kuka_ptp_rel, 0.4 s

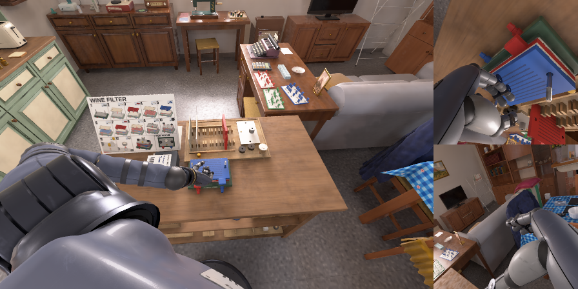R joints -10 46 64 126 82 -75 52, 408 -452 565, 61 63 -48, 78 -59 22, 96, tips 15 -12 123, 21 106 124, 4 106 125, -13 107 122, -28 104 102. L joints -2 65 -48 121 -5 -44 -65, 417 319 136, 90 31 -30, 9 54 84, 15, tips 15 -32 124, 23 -62 125, 6 -62 125, -10 -41 62, -21 -39 57. Torso joints 896. Base. Head 35 51. Camera 113 43 782, 52 36 -78, 57 -82 0

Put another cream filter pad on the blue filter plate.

L: PTP_REL {A1 5.62, A2 3.95, A3 3.64, A4 -4.02, A5 18.09, A6 5.99, A7 4.54}
L: GRIP(16.0)
L: SET_ring({ring_x 0.0, ring_y 0.3, ring_z 1.1})
L: SET_little({little_x 0.1, little_y 0.3, little_z 1.2})
